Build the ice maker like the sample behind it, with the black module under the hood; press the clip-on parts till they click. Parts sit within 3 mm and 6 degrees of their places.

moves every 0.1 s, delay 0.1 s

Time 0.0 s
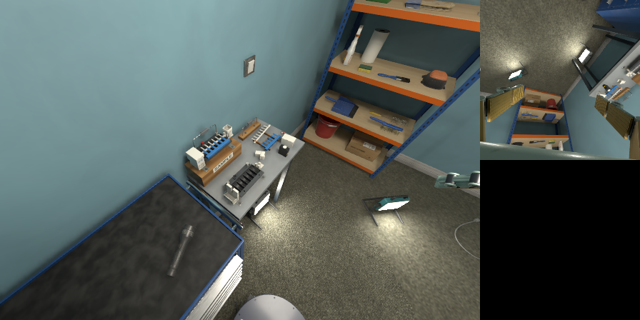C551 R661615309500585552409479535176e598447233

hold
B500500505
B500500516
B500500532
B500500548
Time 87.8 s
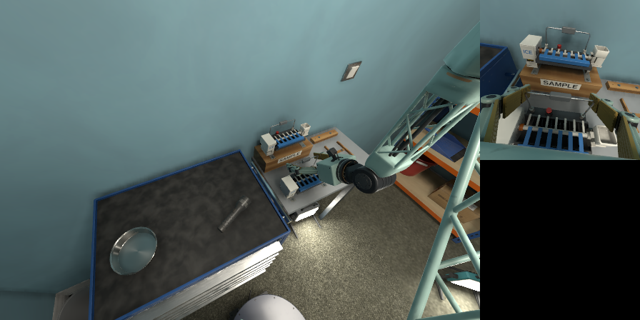C551 R578674386468564570591500541150e603502325

R501505501500501501500
R501505501
R500505500501501500500
R500504500
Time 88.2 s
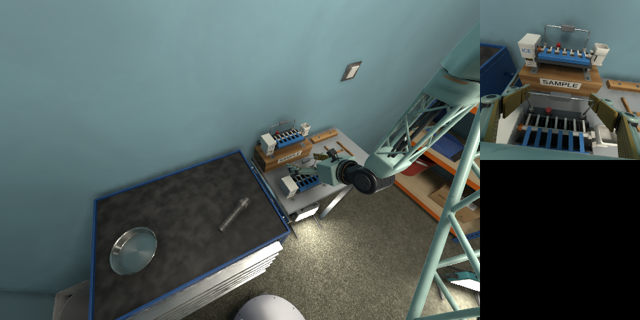C551 R578675387468564570591501541150e604504326

R500504500
R500503500
R500503500
R500504500
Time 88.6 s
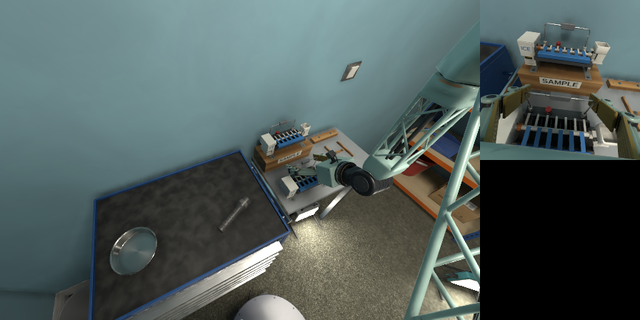C551 R578677387469563571592500540150e604506327

R500505500
R500506500
R500506500
R500505500
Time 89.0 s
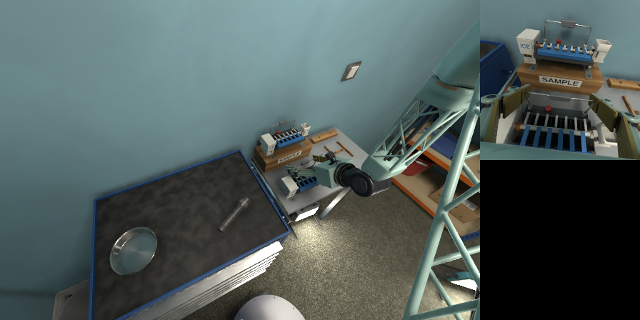C551 R578679387469563571591500540150e605508329

R500505500
R500505500
R500506500
R500508500
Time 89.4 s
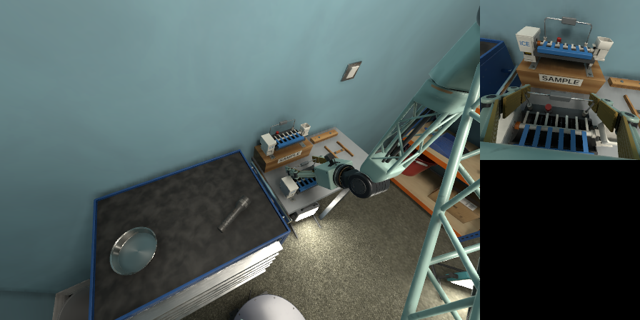C551 R578681387469563571591500540150e606509330

R500510500
hold
hold
R500505500
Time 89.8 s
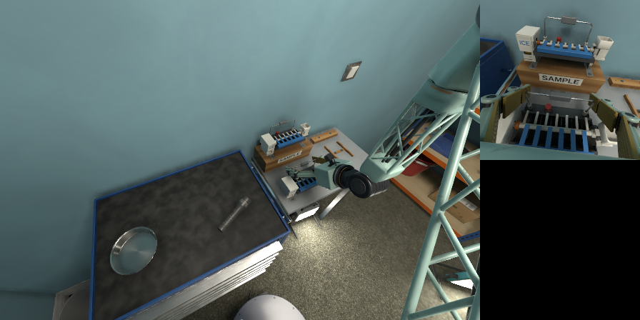C551 R578681387469564571591500540150e606509330

R500503500
R500501500
R500500500500500500510
hold
hold
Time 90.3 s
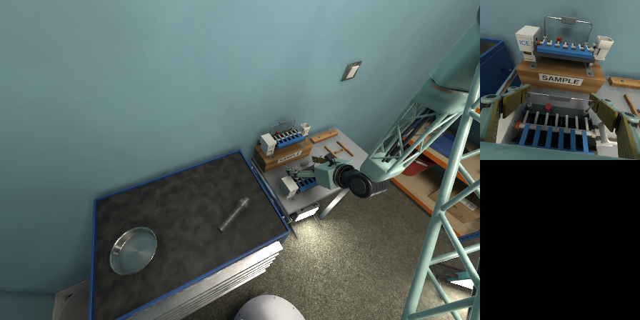C551 R578681387469564571591500540150e606509330

hold
hold
hold
R500499500
R502493496
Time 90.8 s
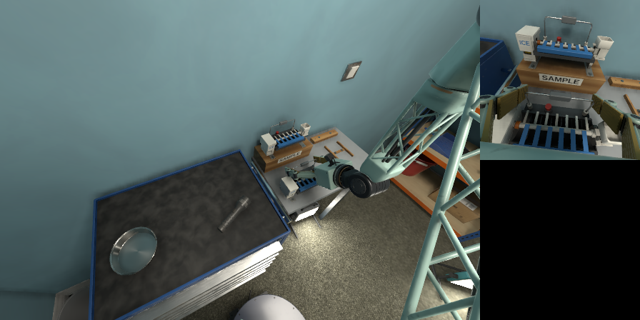C551 R578681387469564571591500540160e606509330

R504487492
R505479488
R506475486500500500506
R508470483
